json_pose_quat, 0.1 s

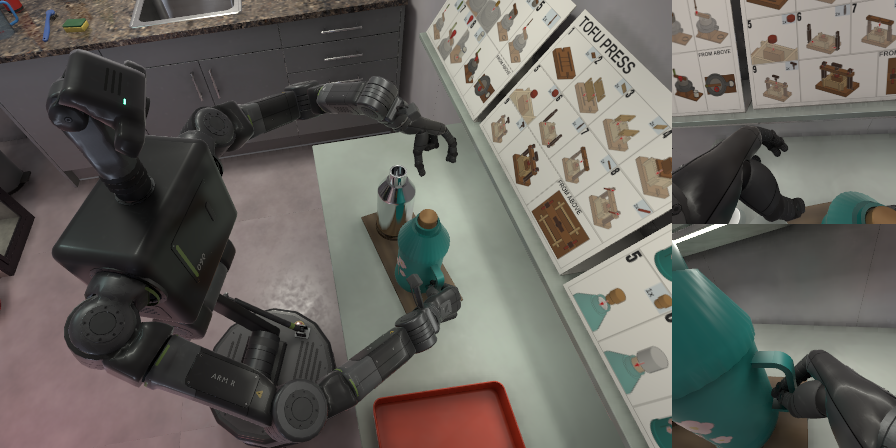R 550 120 897, -24 66 -71, 94 35 0, 0, tips 15 49 122, 24 47 125, 6 51 126, -10 43 55, -23 42 51. L 518 324 1136, 30 -37 -88, -78 -63 0, 68, tips 15 -5 124, 24 -88 125, 7 -88 125, -10 -40 66, -21 -39 59. Base. Camera 445 -368 1849, -15 56 -82, 98 17 -7
{"right": {"position": [0.550, 0.120, 0.897], "rotation": [0.313, -0.528, -0.759, -0.217], "gripper": 0.000, "thumb": [0.015, 0.049, 0.122], "index": [0.024, 0.047, 0.125], "middle": [0.006, 0.051, 0.126], "ring": [-0.010, 0.043, 0.055], "little": [-0.023, 0.042, 0.051]}, "left": {"position": [0.518, 0.324, 1.136], "rotation": [0.108, 0.875, -0.418, 0.221], "gripper": 0.068, "thumb": [0.015, -0.005, 0.124], "index": [0.024, -0.088, 0.125], "middle": [0.007, -0.088, 0.125], "ring": [-0.010, -0.040, 0.066], "little": [-0.021, -0.039, 0.059]}, "base": [0.000, 0.000, 0.000]}

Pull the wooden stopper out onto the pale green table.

{"right": {"rotation": [0.313, -0.529, -0.759, -0.217], "thumb": [0.016, 0.055, 0.120], "index": [0.022, 0.043, 0.123], "middle": [0.006, 0.045, 0.123], "ring": [-0.011, 0.044, 0.055], "little": [-0.022, 0.042, 0.051]}, "left": {"position": [0.519, 0.268, 1.148], "rotation": [0.106, 0.861, -0.455, 0.200], "thumb": [0.015, -0.004, 0.124], "middle": [0.007, -0.089, 0.125], "ring": [-0.010, -0.041, 0.065]}}
